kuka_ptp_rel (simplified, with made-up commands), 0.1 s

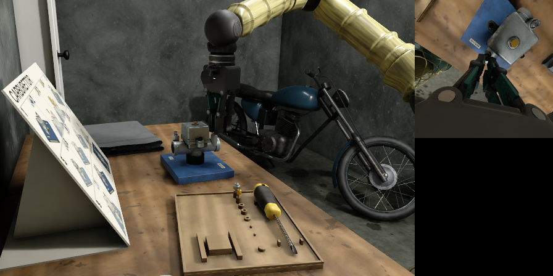R joints 143 46 43 116 120 73 12, 642 -237 934, 1 1 -100, 63 -78 -1, 8. Torso joints 447. Camera 746 655 1164, -8 -96 -28, -100 8 1

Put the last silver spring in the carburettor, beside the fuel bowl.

PTP_REL {A1 -0.13, A2 -0.11, A3 0.03, A4 -0.20, A5 0.02, A6 -0.02, A7 -0.10}
GRIP(0.4)
